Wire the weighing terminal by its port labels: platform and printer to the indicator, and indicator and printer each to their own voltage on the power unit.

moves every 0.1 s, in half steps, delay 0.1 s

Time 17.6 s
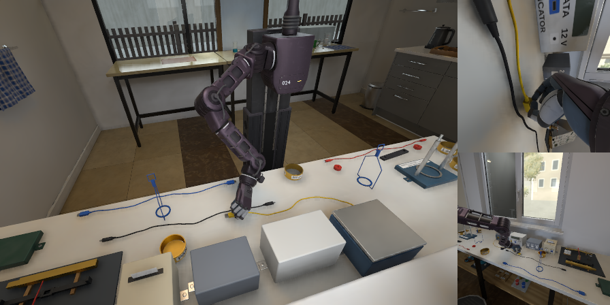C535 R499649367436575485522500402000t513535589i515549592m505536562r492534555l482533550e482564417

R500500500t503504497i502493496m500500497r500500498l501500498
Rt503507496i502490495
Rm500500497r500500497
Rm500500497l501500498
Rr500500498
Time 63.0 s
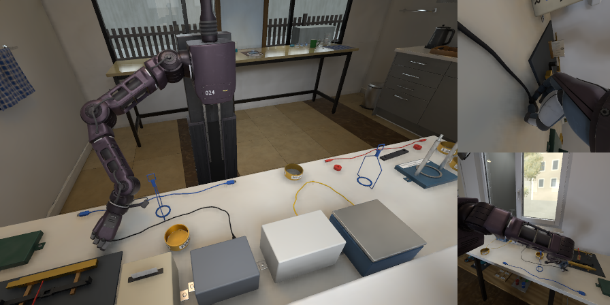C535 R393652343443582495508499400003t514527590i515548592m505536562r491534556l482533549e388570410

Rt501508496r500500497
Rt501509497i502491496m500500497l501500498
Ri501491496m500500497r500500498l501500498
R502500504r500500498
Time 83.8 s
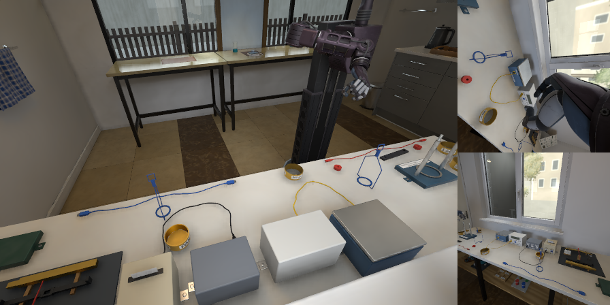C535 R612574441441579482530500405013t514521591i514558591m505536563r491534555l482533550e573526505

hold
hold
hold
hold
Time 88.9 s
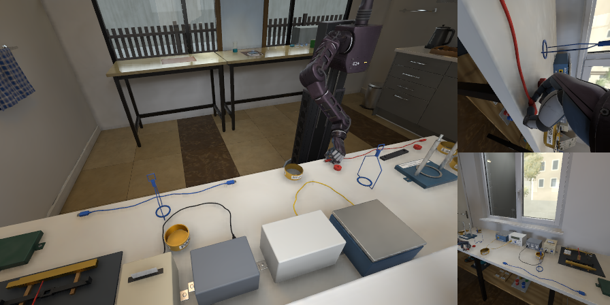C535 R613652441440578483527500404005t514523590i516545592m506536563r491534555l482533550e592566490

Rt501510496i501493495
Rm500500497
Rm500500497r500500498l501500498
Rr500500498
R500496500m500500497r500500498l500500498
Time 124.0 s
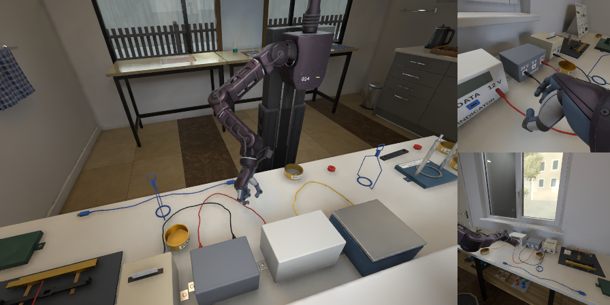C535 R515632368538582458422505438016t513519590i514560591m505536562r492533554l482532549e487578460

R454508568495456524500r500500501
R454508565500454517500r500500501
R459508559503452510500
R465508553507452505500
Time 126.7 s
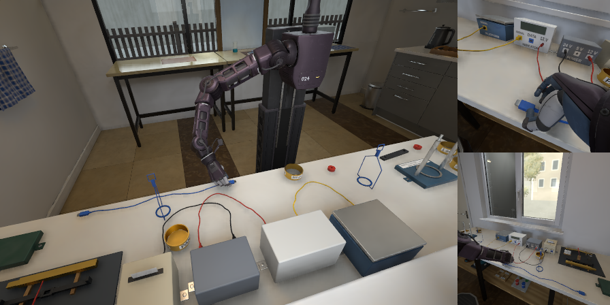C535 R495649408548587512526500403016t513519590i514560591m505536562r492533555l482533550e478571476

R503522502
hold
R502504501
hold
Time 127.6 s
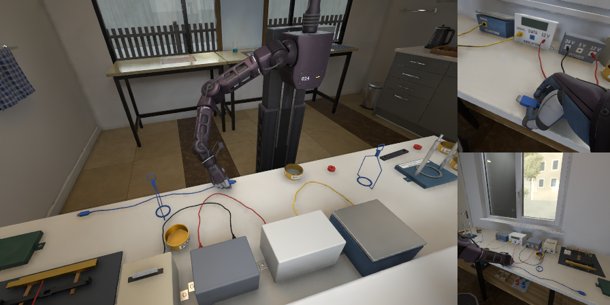C535 R496653408548587512526500403012t515522590i514557592m505536562r492533555l482533550e480575475

Ri501495500
Rt499498500i500495500
Ri500495500
Rt499499500i500499500
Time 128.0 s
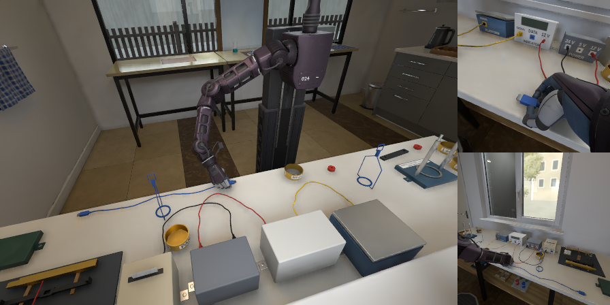C535 R496653408548587512526500403008t515523590i515551592m506536562r492533555l482533550e480575475

Rt500504499i501497498m500500499r500500499l500500499
Rt500508498i501495497m500500497r500500498l501500498
Rt500510497i501492496r500500497
Rm500500497l501500498
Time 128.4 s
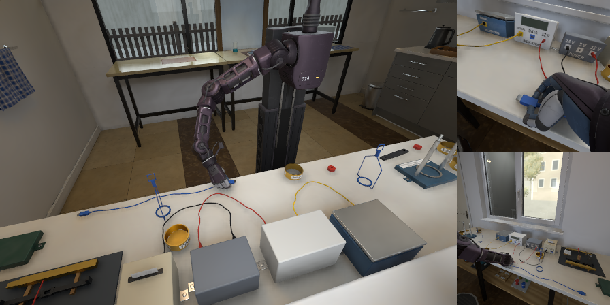C535 R496653408548587512526500403006t515524590i515550591m506536560r492533554l482533549e480575475

Rt500510496i502490495m500500497r500500498l500500498
Rr500500498l500500498
R503500500m500500497r500500498l500500498
R503498500
R504488501m500500497r500500498l500501498
R508476503t500508497i501491496r500500498
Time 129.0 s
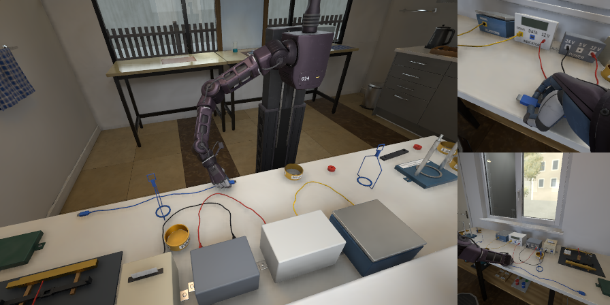C535 R496653408548587512526500403006t515525590i515551591m506536556r492533551l482533546e480575475

R520464509t500504498i501494497m500501498l500501498
R542454517t500503499i501495498r500501499
R566452524t500504498i501494497l500501499e477442518
R587456529t500505498i501493497
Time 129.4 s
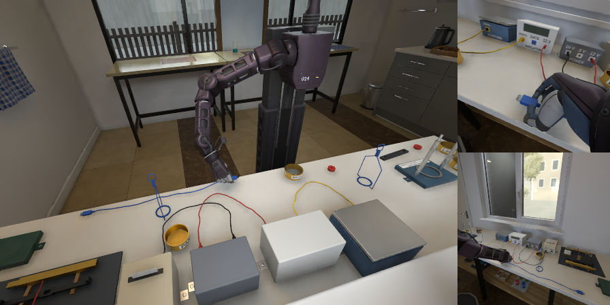C535 R500646410547587512525500403006t515525590i515551592m506537553r492533549l482534544e476566477

R600466531t500506497i501492496r499501499
R606476533t501507497i502491496
R603484531t501508496i502490495
R596488526t501509496i502490494r500501499
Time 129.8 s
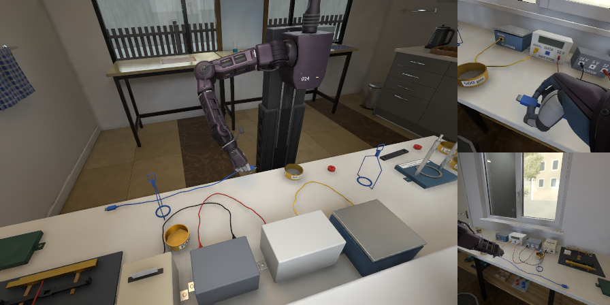C535 R520639417547587512525500403006t515525590i515550592m506537553r492535548l482535543e473555477

R589488523
R572490519
R558492514r500501500
R552494512
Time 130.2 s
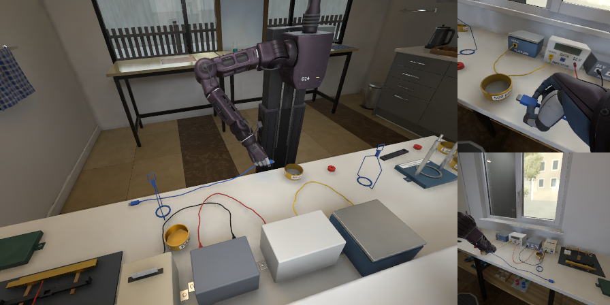C535 R538636422548587512525500403006t515525590i515550592m506537553r492535547l482535543e475552468

R557494516t500507497i502492496m500501499
R575492521t500504498i501495497
R598490525
R608488524m500500501
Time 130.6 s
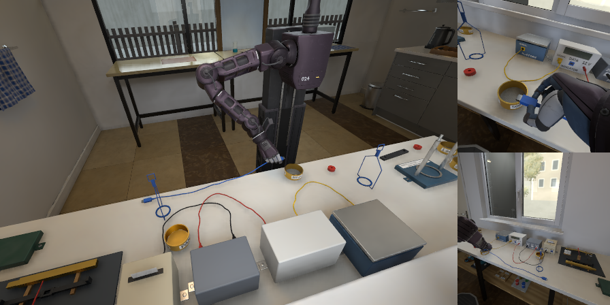C535 R551635426548587512525500403007t515525590i516550592m506538552r492536547l482535543e476558468

R609486516
R601482488t500505498i501493497
R585482459t500506497i501492496
R547486437500506500500t500505498i501493497
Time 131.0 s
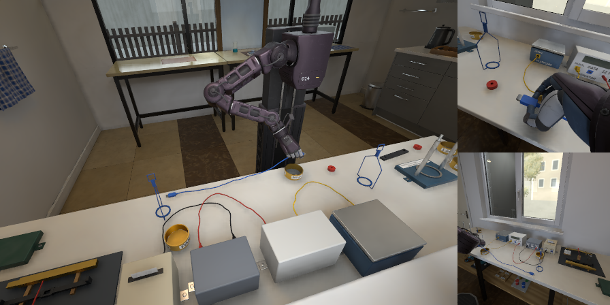C535 R573632428548587512526500403007t515525590i515551592m506538553r492536547l482535543e484578465

R509490428503514500500t500503499i501495498
R481496433503530500500
R465500441504546501500
R452502447504554501500t500504498i501494497
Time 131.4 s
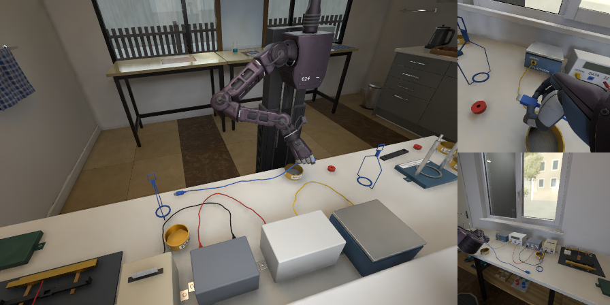C535 R578630414549587509515501401007t515525590i515550592m506538553r492536547l482535543e491583459

R444504444504554501500t500505498
R440506443504554501500t500506497i501493496
R440506443504554501500t500508497i502492496
R440506443506556502500t500509496i502491495e511508491
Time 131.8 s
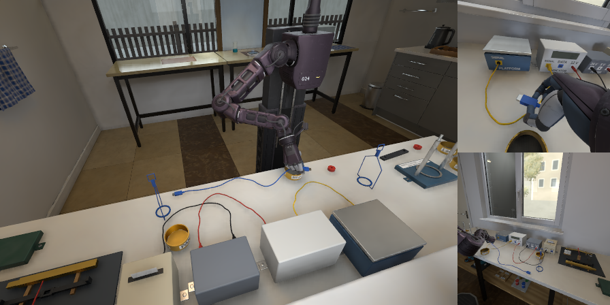C535 R566631401549587493476506403007t515525590i515550592m506538553r492536547l482535543e492586461

R442506444506554502500i502490494e515506482
R445508442504554501500e521512481
R448512442506554499500t501509496m500500499
R451514438506554499500
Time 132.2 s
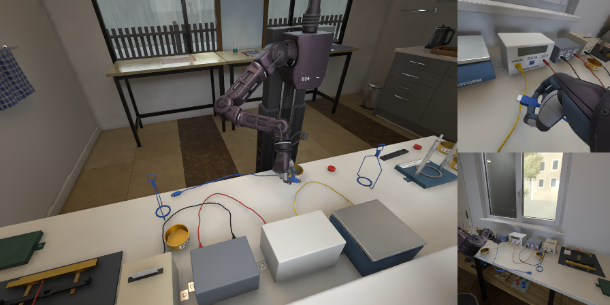C535 R553632388543587478440510421007t515525590i515550592m506538553r492536547l482535543e495588458

R451516434504554498500
R452520432504554498500
R457522436504552498500e542500451
R468518448501542498500e524476446
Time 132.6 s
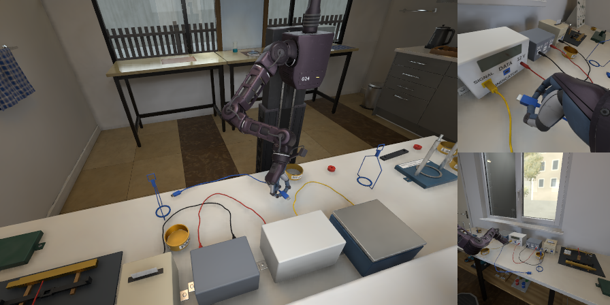C535 R542636374534588466414514451007t515525590i515550592m506538552r492536547l482535543e504594453

R475510463501530498500e514472456
R487504481500518500500e508484474
R496500495t501508496i502491495
Rt500505498i501494497
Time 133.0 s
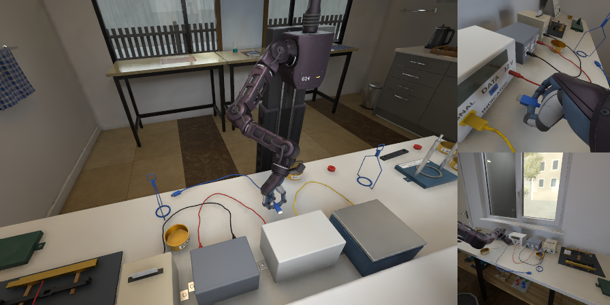C535 R536639365526588460405516473007t515525590i515550592m506538552r492536547l482535543e508589444

Rt500503498i501495497
Rm500500501
hold
hold
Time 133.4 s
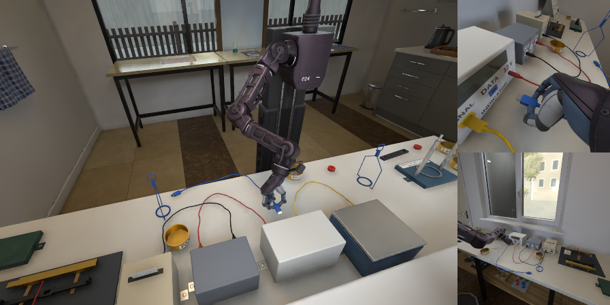C535 R536639365526588460405515474007t515525590i515551592m506538552r492536547l482535543e508589444

R502498504
hold
hold
hold
R507506483496500509500t500503499i501495498
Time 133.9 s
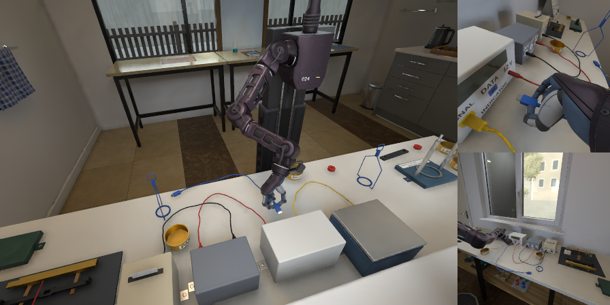C535 R536639365526588460405515473007t515525590i515551592m506538553r492536547l482535543e508589444

R513514465490502517500i501496498m500499501r500500501l500500501
R516518457488502521500
R516516457489502522500i501495498
R514512466492500514500t500504498i501494497
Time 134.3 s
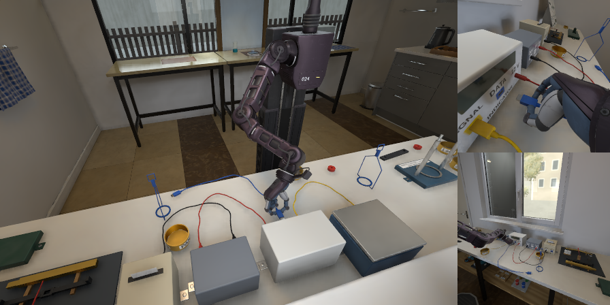C535 R537642359516588455404504474006t515525590i515551592m506537554r492536548l482535544e516592440

R510508475495500507500m500500499r500500499l500500499
R505502489
Rt500502499i500496498
R502498501m500500501r500499501l501500501
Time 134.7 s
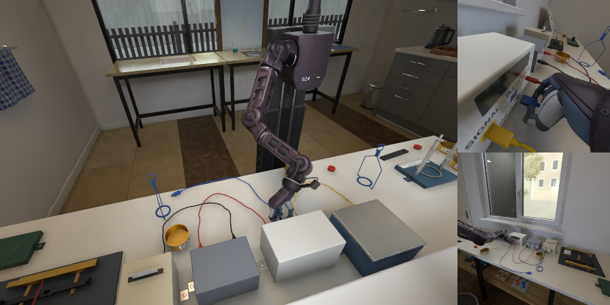C535 R539644353510587452403497474006t515525590i516551592m506537553r492536548l481535543e523592437

Rm500500502r500499502
Rm500500503l501499502
hold
R503498500502498501500t500503499
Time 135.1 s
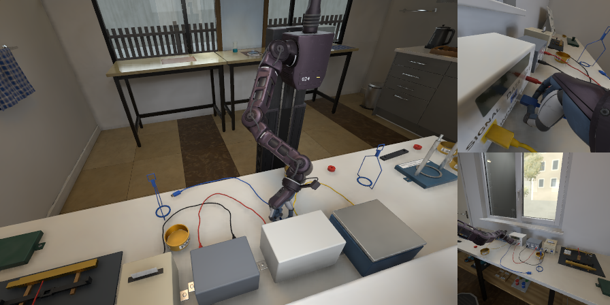C535 R539644353510587452403497474006t515525590i515551592m506537556r492535549l482534545e523592437

R503498495m500500499
R503498495i501495498l500501499
R503498495r500501499
R503498495
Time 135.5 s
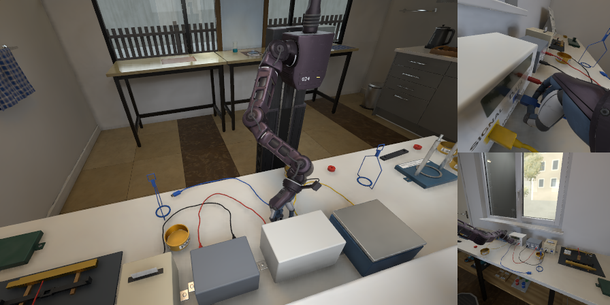C535 R540644351510587453404497473006t515525590i515551592m506537555r492535549l482534545e524592436

R503498495
R503498495
R503498495
R503498495t501504498i501494497m500500499
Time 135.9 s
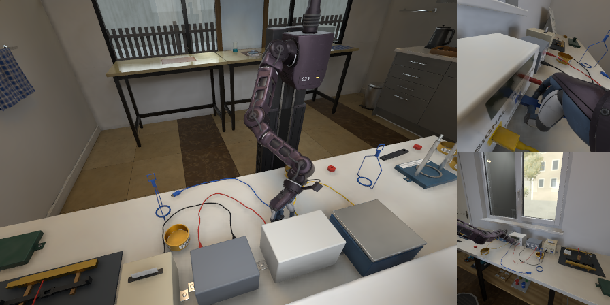C535 R540644350510587453404497473006t514525590i515551592m506537555r492536549l482535544e525592435

Rt501505498i501493497m500501498r500500499l500500499
Rt502506498i502492496
R504500498t502507497
Rt502511495i502488493
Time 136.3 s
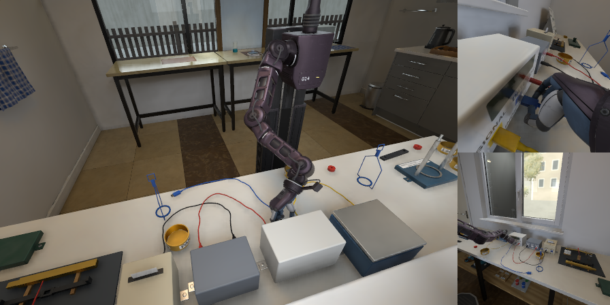C535 R540644350510587452404497473006t514525590i516551592m506538553r492536548l482535543e526592435

Rt503518490i503481487m500499501
R506500499t505524485i506477481
Rt505525484m499500500
R507500497t505526484i506476481m500501499
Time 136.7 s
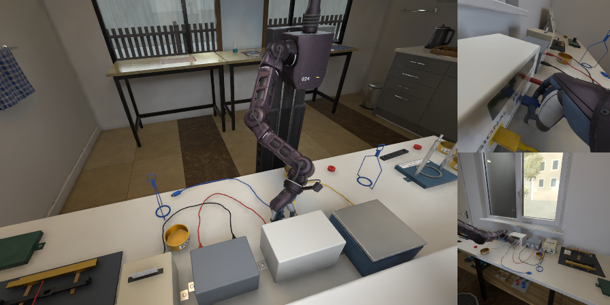C535 R540644350510587452404497473006t514525590i515551592m506537554r492536548l482535543e526592435

hold
Ri506475480r499501499
R509500491
R509498487
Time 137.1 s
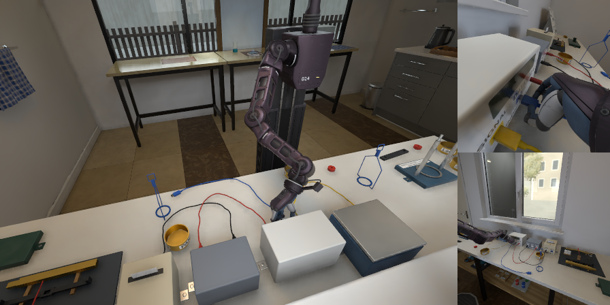C535 R540644350510587453404497473006t514526591i515551592m506538553r491536547l482535543e526592435

R512498484
R510498483
R512496479
R513498482
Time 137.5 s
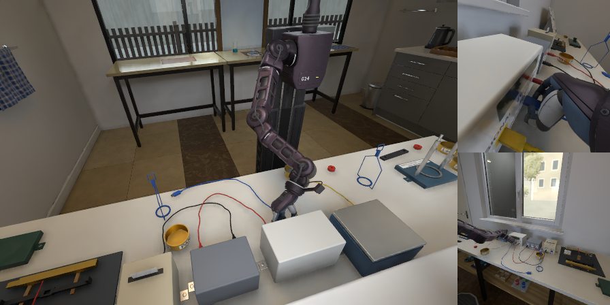C535 R541644348510587453404497473006t514526591i515551592m506538553r491536547l482535543e528591434

R511498488
hold
hold
hold
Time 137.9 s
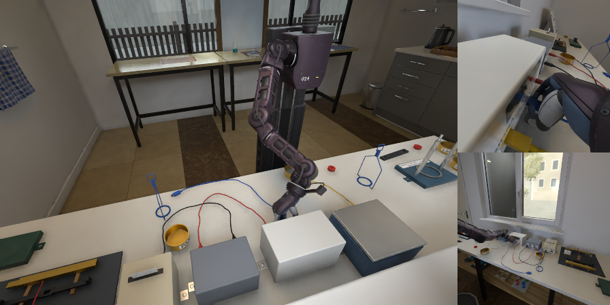C535 R541644347510587453404497474006t514526591i515551592m506538553r491536547l482535543e530591433

hold
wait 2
R504498498t502514493i503485492
R500498503500500500500t500499500i500499500
R502500504t500498500i500502500
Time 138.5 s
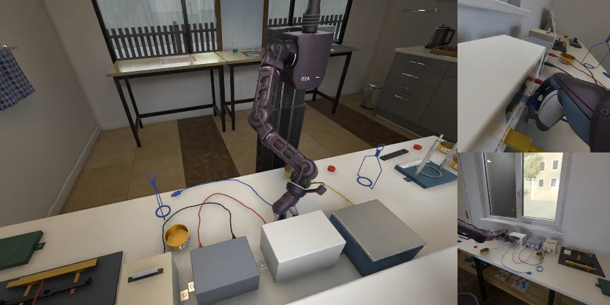C535 R541644347510587452404497473006t514526591i515551592m506538553r491536547l482535543e530591433

R502500504t500496500i500504500
R501500506t499492500i499509499m500499502r500500501l500500501
R499500509t500494500i499509499m500499505r500498505l500499503
R495500514498500499500i499505499r500499503l500499502
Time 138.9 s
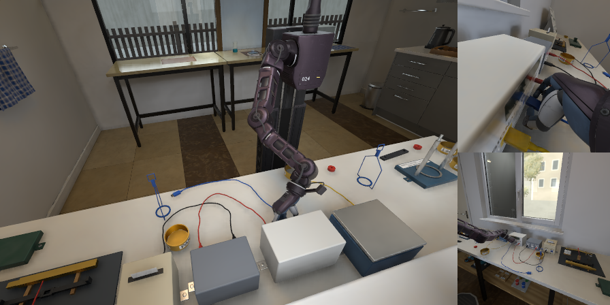C535 R542644348510587453404497473015t514520591i514557592m506538554r491536548l482535544e529591433

R493502520498500496500t500500499i500501500m500500505r500498505l501499504
R492502526496500495500i500499500m500500505r500500503l500500503e466502517
R492502526496500495500t500501500
R495502518r500500502
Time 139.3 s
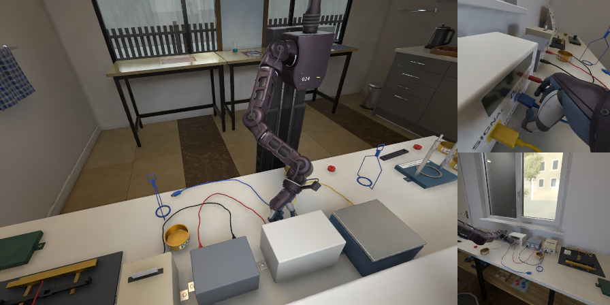C535 R539645353513586451404499474017t514519590i514560591m506537561r491535553l481534548e522592437

Rl501500501
hold
Rr500500501
Rt500502500i500499500r500499501l500499501
R503498502498498499500t500503499i500496499
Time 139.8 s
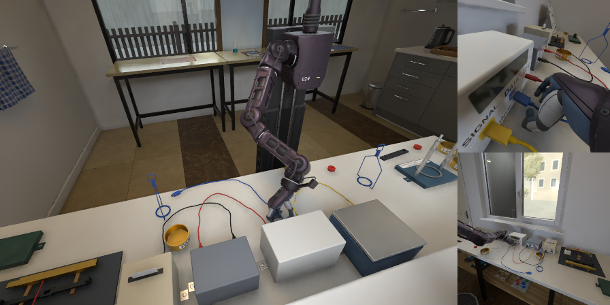C535 R539645353513586451404500474017t514519591i514560591m506537562r491534555l482534549e522593438

R505500503t500504500i500496500
R505500503t500504500i500495500
Ri500496501
Ri501495500
